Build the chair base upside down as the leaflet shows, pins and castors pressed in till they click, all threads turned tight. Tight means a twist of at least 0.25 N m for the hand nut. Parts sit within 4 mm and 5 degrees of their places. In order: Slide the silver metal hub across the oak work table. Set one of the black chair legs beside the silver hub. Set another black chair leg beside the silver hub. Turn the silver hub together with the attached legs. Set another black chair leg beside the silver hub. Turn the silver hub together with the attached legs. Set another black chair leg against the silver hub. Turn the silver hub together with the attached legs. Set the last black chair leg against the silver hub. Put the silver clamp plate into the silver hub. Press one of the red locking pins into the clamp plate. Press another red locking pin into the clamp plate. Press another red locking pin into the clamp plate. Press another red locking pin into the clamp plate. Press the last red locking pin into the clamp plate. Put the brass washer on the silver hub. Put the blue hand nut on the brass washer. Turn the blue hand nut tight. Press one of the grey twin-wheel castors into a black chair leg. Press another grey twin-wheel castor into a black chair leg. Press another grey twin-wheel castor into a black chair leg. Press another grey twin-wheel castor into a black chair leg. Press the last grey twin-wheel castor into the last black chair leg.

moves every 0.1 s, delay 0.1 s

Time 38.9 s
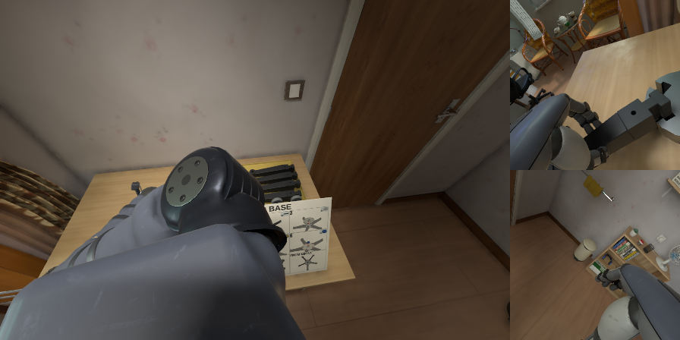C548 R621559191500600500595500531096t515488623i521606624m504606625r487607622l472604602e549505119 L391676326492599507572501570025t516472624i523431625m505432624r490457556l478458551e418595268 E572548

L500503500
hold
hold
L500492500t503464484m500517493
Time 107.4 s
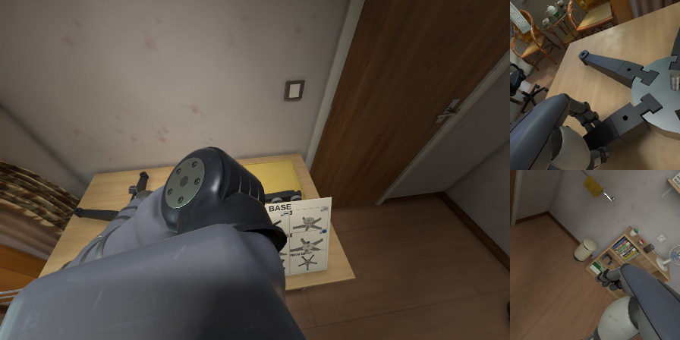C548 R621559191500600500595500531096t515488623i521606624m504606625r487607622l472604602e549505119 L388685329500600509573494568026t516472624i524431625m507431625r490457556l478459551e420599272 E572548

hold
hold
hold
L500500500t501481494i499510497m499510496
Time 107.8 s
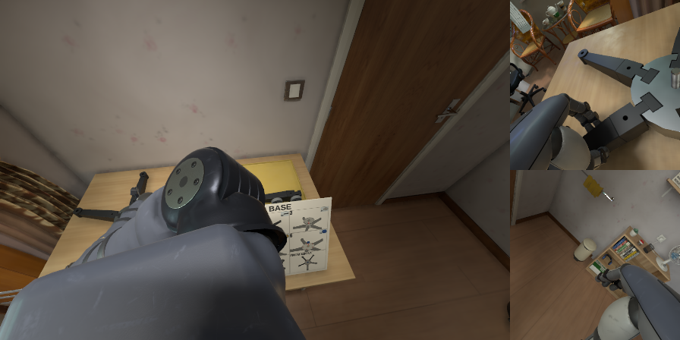C548 R621559191500600500595500531096t515488623i521606624m504606625r487607622l472604602e549505119 L388686329498599510573494568026t516472624i524431625m506431625r490457556l478459551e421600271 E572548

Lt499500500i500501500m500501500
Lt500501500i500498500m500499500
Lt500502500i500497500m500497500
Lt500503500i500496500m500496500
Lt500509500i500493500m500492500r500501502l500501501
Lt500517500i500485500m500485500r500502504l501502505
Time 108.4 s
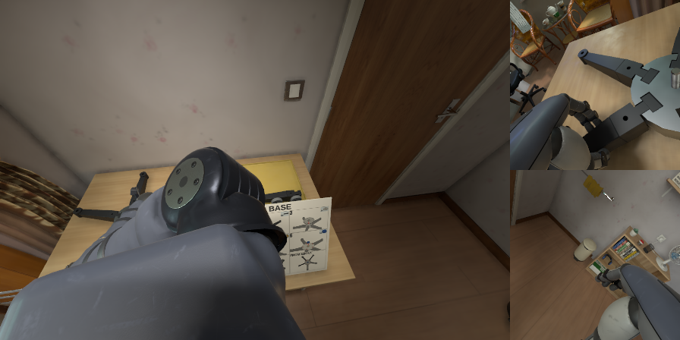C548 R621559191500600500595500531096t515488623i521606624m504606625r487607622l472604602e549505119 L388686329498599510573494568033t516476624i524427625m506428625r490457556l478459551e421600271 E572548

Lt499523500i500479500m500479500r500501503l500501504
Lt499525500i500475499m500475500r500501506l500501503
Lt500519499i500483499m500482500l500501504
Lt500511499r500501505l501501504
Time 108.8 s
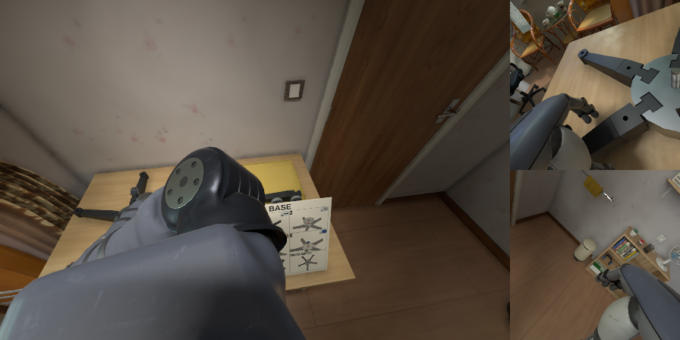C548 R621559191500600500595500531096t515488623i521606624m504606625r487607622l472604602e549505119 L388686329499599510573494568079t515499625i524405626m507406626r490459560l478460555e421600271 E572548

Lr500500502l501500504
Lr500500502
hold
hold
hold
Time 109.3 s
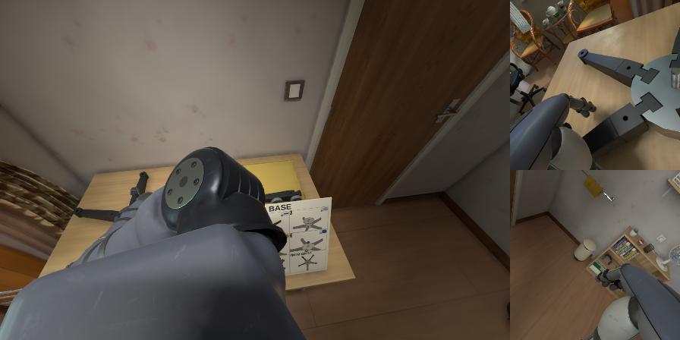C548 R621559191500600500595500531096t515488623i521606624m504606625r487607622l472604602e549505119 L388686329499600510573494568096t515510624i524396625m507396625r490459566l479461560e421600271 E572548

L499492500
L498478501
L490467507499503500500e492487496
L478462518498508499500e494493505
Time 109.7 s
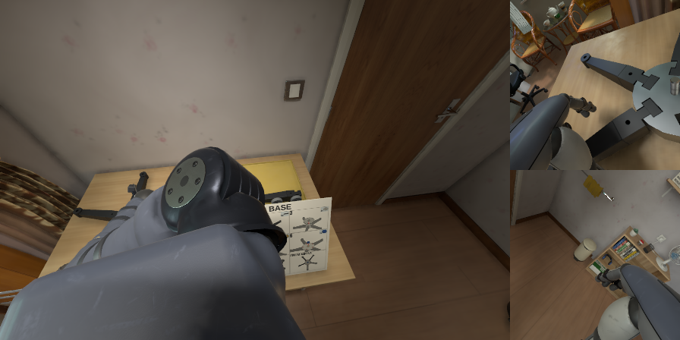C548 R621559191500600500595500531096t515488623i521606624m504606625r487607622l472604602e549505119 L387680329498600510573495568096t515510624i524396625m506396625r490459566l479461560e420598270 E572548

L466467528496512499500e498502516
L458478533495514500500e499507528
L458489535495514501500e498505535
L461496533496512501500
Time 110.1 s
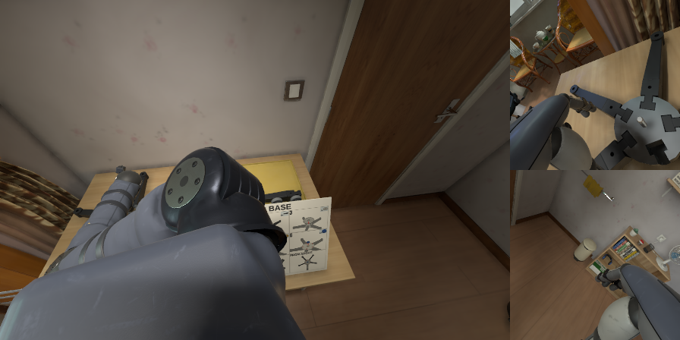C548 R621559191500600500595500531096t515488623i521606624m504606625r487607622l472604602e549505119 L372668341501600504584497554096t515510624i524396625m506396625r490459566l479461560e418597277 E572548

L468502526497509501500
L479510516498505501500e504506526
L489512508e508510516
L497507503500501501500e505507506
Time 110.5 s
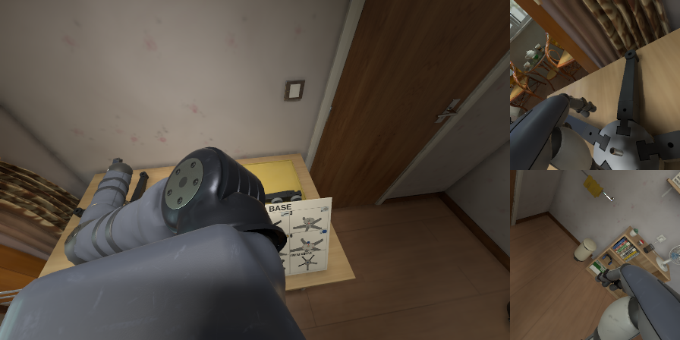C548 R621559191500600500595500531096t515488623i521606624m504606625r487607622l472604602e549505119 L361671350501600500589499545096t515510624i524396625m506396625r490459566l479461560e418599292 E572548

hold
hold
hold
hold
L500501500
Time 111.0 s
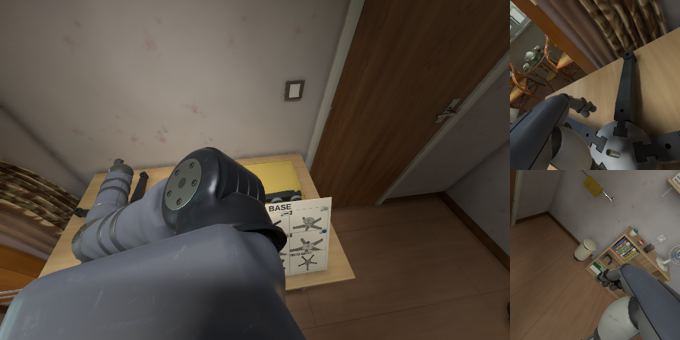C548 R621559191500600500595500531096t515488623i521606624m504606625r487607622l472604602e549505119 L360671350500600500590500544096t515510624i524396625m506396625r490459566l479461560e419599292 E572548

hold
L500501500
hold
hold
hold
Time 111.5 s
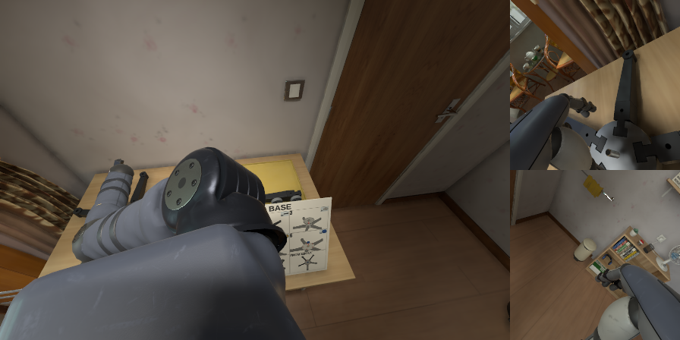C548 R621559191500600500595500531096t515488623i521606624m504606625r487607622l472604602e549505119 L360672350500600500590500544096t515510624i524396625m506396625r490459566l479461560e419599292 E572548

L500510500
L500520500501500500500
L500526500
L500525501
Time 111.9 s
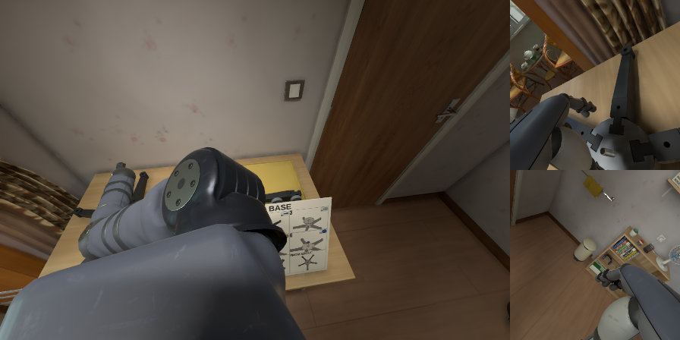C548 R621559191500600500595500531096t515488623i521606624m504606625r487607622l472604602e549505119 L360679350500600500590500544096t515510624i524396625m506396625r490459566l479461560e421602295 E572548

L500521500
L500517500
L500509500
hold
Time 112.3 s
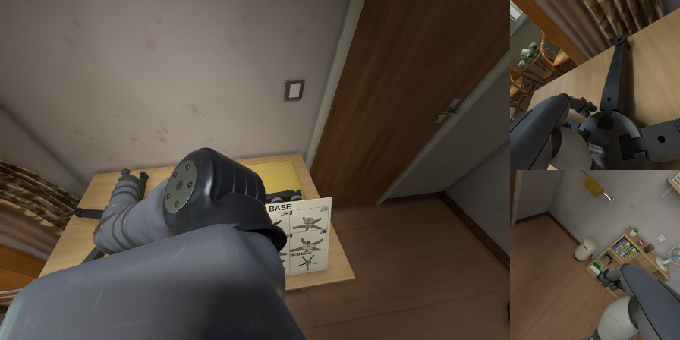C548 R621559191500600500595500531096t515488623i521606624m504606625r487607622l472604602e549505119 L360686350500600500590500544096t515510624i524396625m506396625r490459566l479461560e423604299 E572548

L500500499
hold
Lt500493501i500506501m500504500
Lt500492501i500507501m500510500
Lt500498501i500506500m500505500
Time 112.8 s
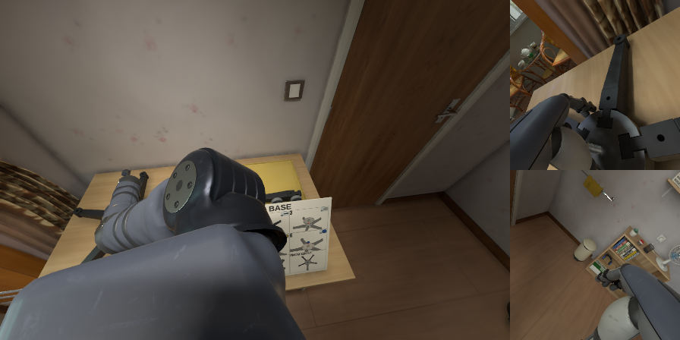C548 R621559191500600500595500531096t515488623i521606624m504606625r487607622l472604602e549505119 L360686350500600501590500544094t515508624i524400625m506398625r490459566l479461560e423604299 E572548

Li500504500m500505500
Lt500494501i499500500m500501500
Lt501476503i499507502m500510500r500500498l500500498
Lt501459500i499516502m500517499r500500497
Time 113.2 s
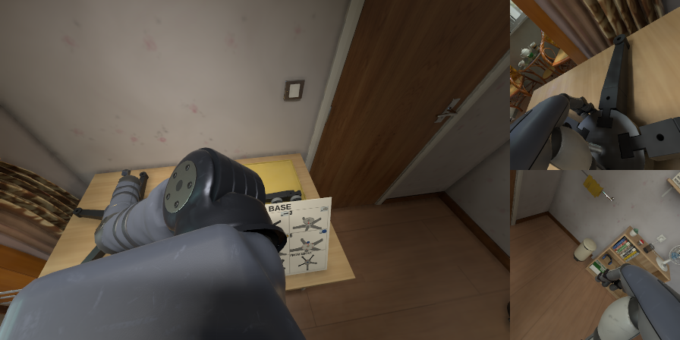C548 R621559191500600500595500531096t515488623i521606624m504606625r487607622l472604602e549505119 L360686350500600501590500544089t515508624i524404626m506404625r490459566l479461560e423604299 E572548

Lt502451496i499521501m499522497l501500497
L498500499500501500500t502453496i499521500r500500497
L497500500500509500500i499522500m500522497r500500497l501499497
L497500501500518500500
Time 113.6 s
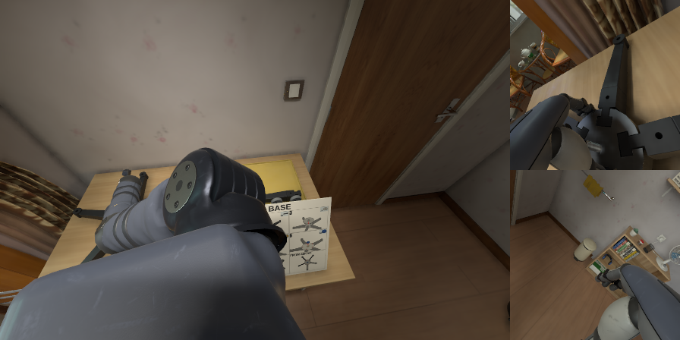C548 R621559191500600500595500531096t515488623i521606624m504606625r487607622l472604602e549505118 L360686350500600500590500544083t515503625i523405626m506405625r490459563l479461557e423604298 E572548

L497500503500526500500t499455496r500500497l500500498
L498500505500531500500t495457497i500522501m501521498l500500498
L500500506500534500500t491459497i501522501r499499497l500500498
L501500506500535500500t490460497i501521501m502520498l500499498
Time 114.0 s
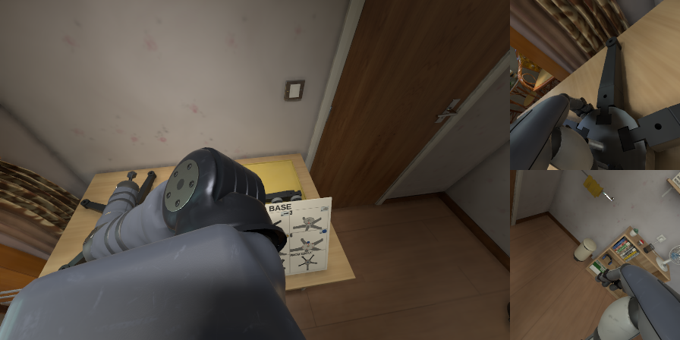C548 R621559191500600500595500531096t515488623i521606624m504606625r487607622l472604602e549505119 L360686352500600500599500513082t522502625i522404626m505406625r491460559l479460554e421603291 E572548

L502500505501535500500
L502500505501535500500t490460497r500499498l500499499
L502500504500534499500
L502500504500532499500
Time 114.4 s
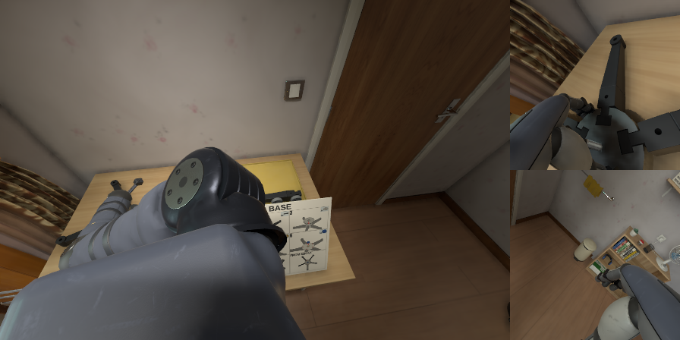C548 R621559191500600500595500531096t515488623i521606624m504606625r487607622l472604602e549505119 L360686354500600500593500464082t517502625i523404626m506405625r490459557l479459552e418598283 E572548

L503500504501529500500e485475505
L503500503501524499500t497459497m501523498r500499499l500499499e485473511
L501500501500515499500
hold
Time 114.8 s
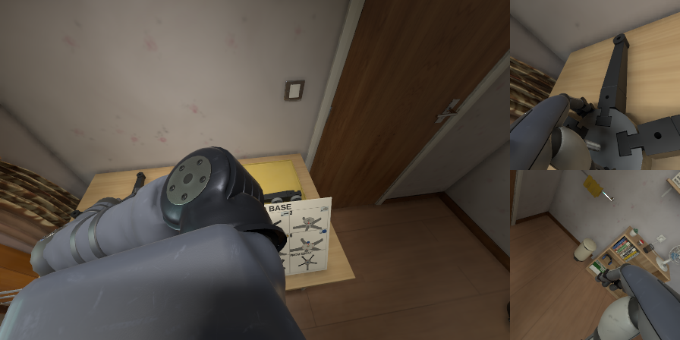C548 R621559191500600500595500531096t515488623i521606624m504606625r487607622l472604602e549505119 L361686355500600500570500428082t514502625i524404626m507404625r490458556l478458551e412588286 E572548

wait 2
Lt497468500i499516502m500517499
Lt499489501i500505501m500506500
Lt500501500i500499500m500499500
L502500500t500502500i500498500m500498500
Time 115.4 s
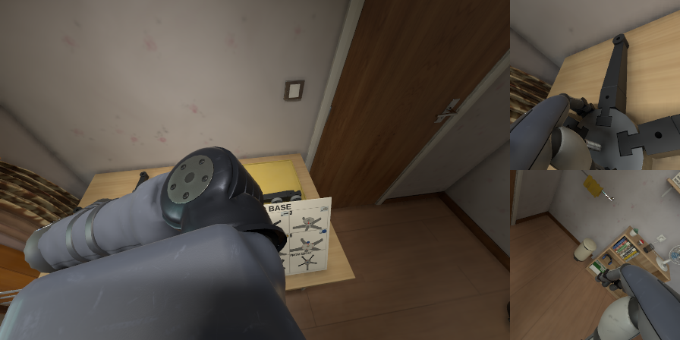C548 R621559191500600500595500531096t515488623i521606624m504606625r487607622l472604602e549505119 L361686355500600500568500427084t515503625i524403626m506404625r490457555l478458551e412587286 E572548

Lt500503500i500497500m500497500
Lt500503500i500497500m500496500
Li500498500
Li500499500
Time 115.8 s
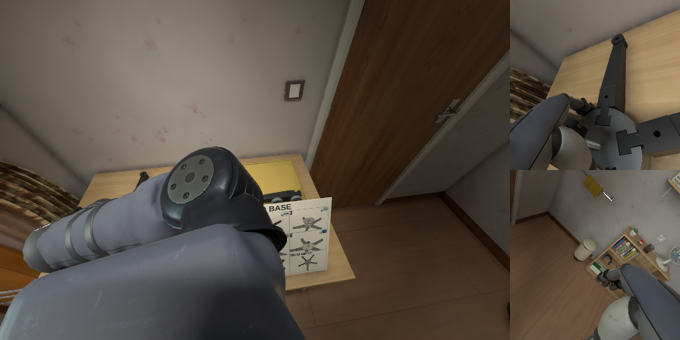C548 R621559191500600500595500531096t515488623i521606624m504606625r487607622l472604602e549505119 L361686355501600500568500426093t515507624i524399626m506400625r490457555l478458551e412587286 E572548

L500497500t500499500
L500485500e501500486
L500471500t499500500m500499500r500501502l500501501e502500475
L500467500t500502500l501503503e502500476
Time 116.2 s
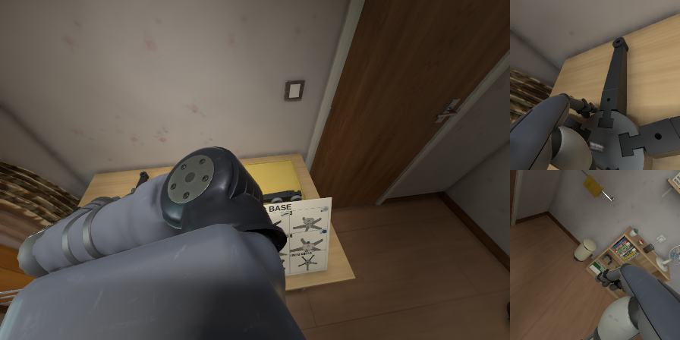C548 R621559191500600500595500531096t515488623i521606624m504606625r487607622l472604602e549505118 L361682355501600500568500426093t515506625i524398626m506399625r490457555l478458551e412587283 E572548

L500471499i500499500m500499500r500500505l501503506e502499481
L500483499r500501504l500501504e502500489
Lt500501500r500501507l500500502e501500496
L500501502500500500500l500500502
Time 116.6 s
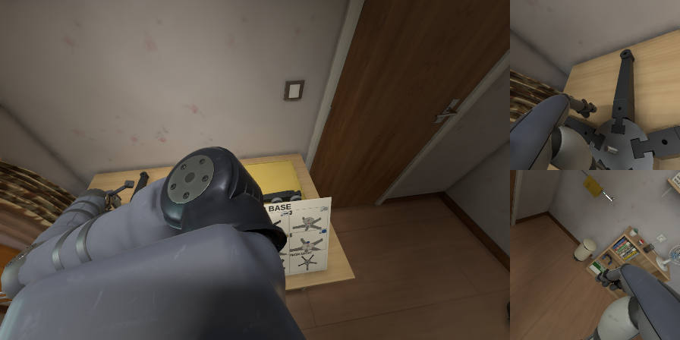C548 R621559191500600500595500531096t515488623i521606624m504606625r487607622l472604602e549505119 L361672355501600500568500426096t515509624i524397625m506398625r490459562l478460556e412587275 E572548

Lr500501504
hold
L500499499l500500502
hold
